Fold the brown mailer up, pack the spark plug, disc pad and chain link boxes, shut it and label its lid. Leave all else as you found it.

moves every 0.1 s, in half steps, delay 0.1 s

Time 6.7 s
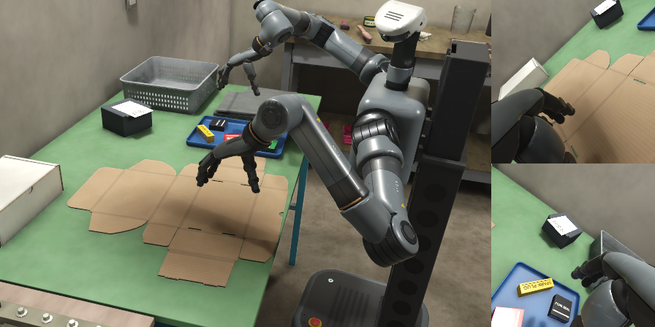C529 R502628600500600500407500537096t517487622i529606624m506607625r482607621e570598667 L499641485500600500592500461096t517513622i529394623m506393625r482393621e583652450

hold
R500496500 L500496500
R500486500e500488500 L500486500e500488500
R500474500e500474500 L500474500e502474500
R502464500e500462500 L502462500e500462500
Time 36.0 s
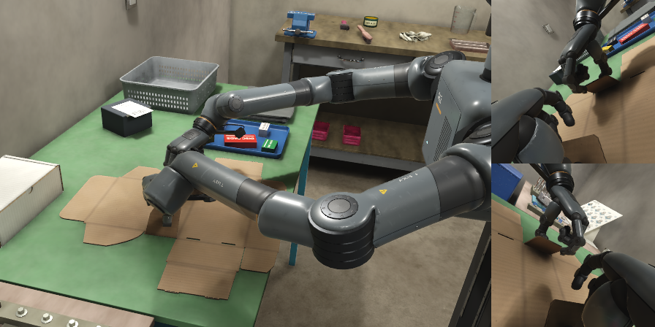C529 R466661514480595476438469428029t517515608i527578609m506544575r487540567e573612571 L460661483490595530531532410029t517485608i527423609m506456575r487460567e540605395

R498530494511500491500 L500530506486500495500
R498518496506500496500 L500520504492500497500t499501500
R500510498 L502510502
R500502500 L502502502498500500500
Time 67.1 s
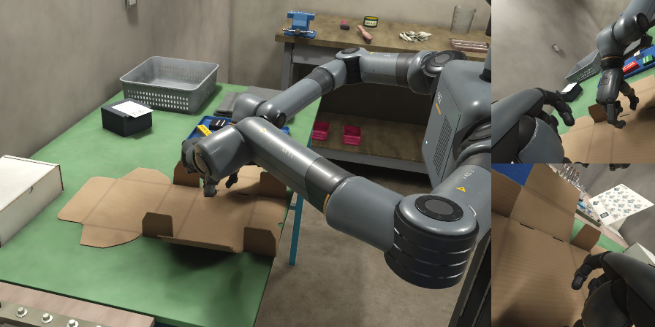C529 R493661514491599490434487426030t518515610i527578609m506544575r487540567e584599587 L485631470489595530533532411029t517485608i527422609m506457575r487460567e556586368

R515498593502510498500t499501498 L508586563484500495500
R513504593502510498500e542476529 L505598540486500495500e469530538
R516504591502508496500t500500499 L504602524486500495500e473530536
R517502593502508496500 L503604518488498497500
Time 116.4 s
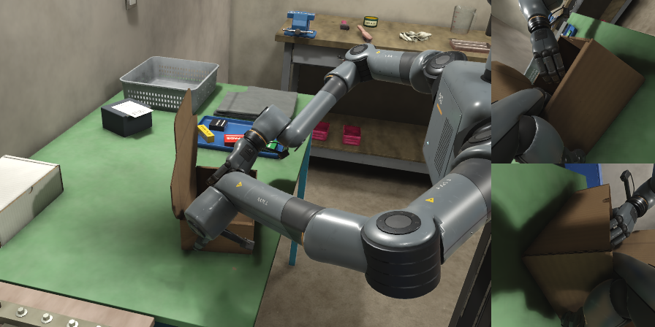C529 R492664515435576506484494402007t516536623i525561623m506559625r486562620e590600590 L483665459470593521487518402014t516464621i525433624m506434625r486435621e554596371

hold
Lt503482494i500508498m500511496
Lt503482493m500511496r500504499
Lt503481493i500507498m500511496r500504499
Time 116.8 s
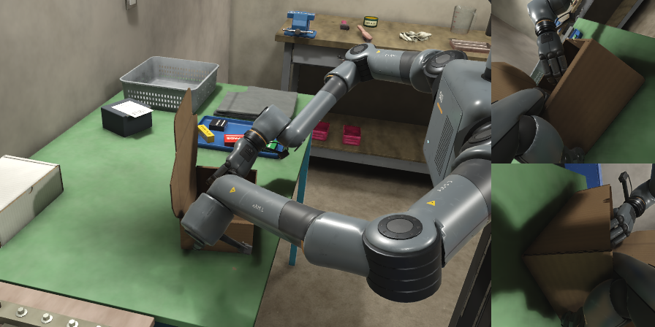C529 R491664515435575506484493402007t516536623i525561623m506559625r486562620e590600590 L483665459471593524487521403008t516462621i525437623m506438624r486437620e554596371

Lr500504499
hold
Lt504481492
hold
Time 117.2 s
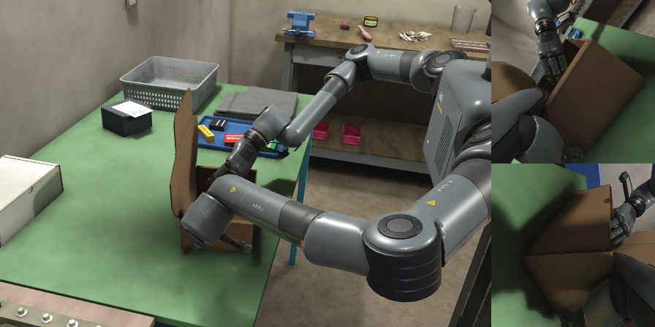C529 R491664515435575506484494402007t516536623i525561623m506559625r486562620e590600590 L483665459471593523487520403006t516462621i525439623m506440624r486439620e554596371

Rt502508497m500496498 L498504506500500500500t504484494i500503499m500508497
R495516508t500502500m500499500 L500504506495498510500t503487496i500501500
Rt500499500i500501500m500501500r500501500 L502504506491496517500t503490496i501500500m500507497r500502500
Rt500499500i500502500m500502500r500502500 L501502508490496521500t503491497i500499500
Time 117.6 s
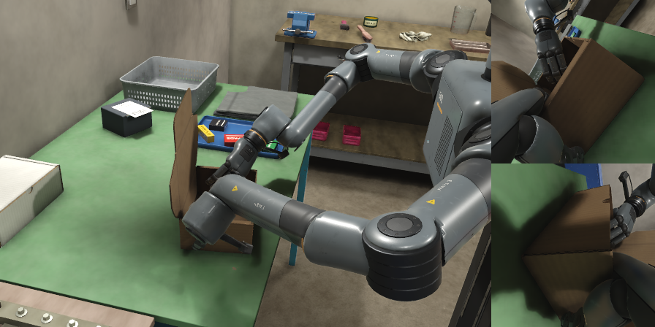C529 R491664515435576506484494402008t516535623i525561623m506559625r486562620e590600590 L483665459468592521487518402006t516461622i525439623m506440624r486439620e554595370

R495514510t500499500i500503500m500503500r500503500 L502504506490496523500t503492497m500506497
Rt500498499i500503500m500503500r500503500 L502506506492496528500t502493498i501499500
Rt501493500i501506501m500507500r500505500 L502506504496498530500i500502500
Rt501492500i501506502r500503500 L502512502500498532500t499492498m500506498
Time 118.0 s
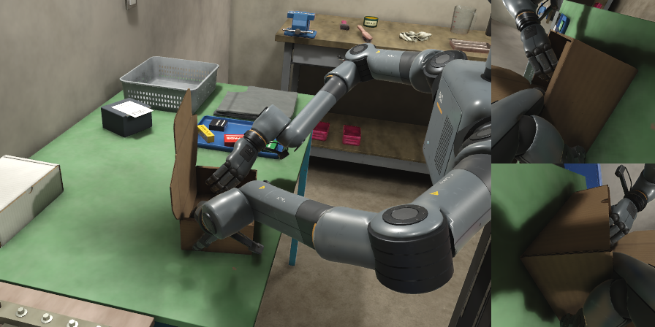C529 R491664515434575505484493401014t516532623i525564623m506562625r486565620e590600590 L483665459450586513488508401007t519463622i525437623m506441624r486440620e556591368

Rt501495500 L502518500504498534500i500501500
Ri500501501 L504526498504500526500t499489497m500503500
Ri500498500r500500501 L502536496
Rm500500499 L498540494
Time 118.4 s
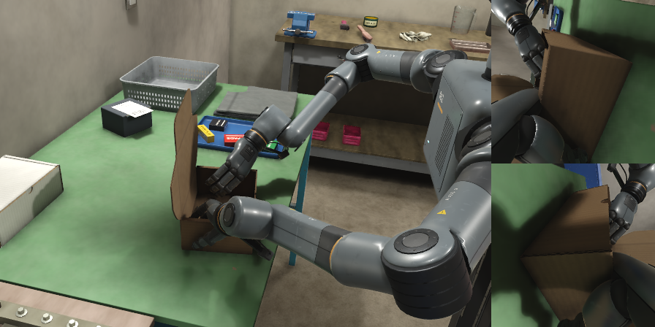C529 R492664515434575505484493401025t517526623i526569625m506568625r486568620e590600590 L483664460437577513489507401009t519466624i525439623m506443624r486440620e560598365

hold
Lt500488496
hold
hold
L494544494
